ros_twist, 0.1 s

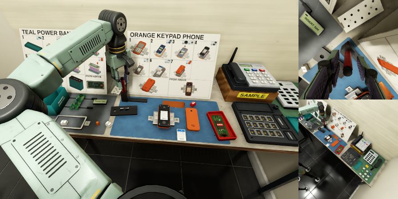R 745 158 913, 0 0 -100, 75 -66 0, 34. Base. Head 4 45. Camera 237 5 1321, 70 5 -71, 6 -100 0

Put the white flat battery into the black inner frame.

twist: {linear: {x: 0.000, y: 0.000, z: 0.023}, angular: {x: 0.00, y: 0.00, z: 0.00}}
gripper: {position: 0.034}
cmd_vel: {linear: {x: 0.000, y: 0.000}, angular: {z: 0.00}}
head: {pan: 0.00, tilt: 0.00}
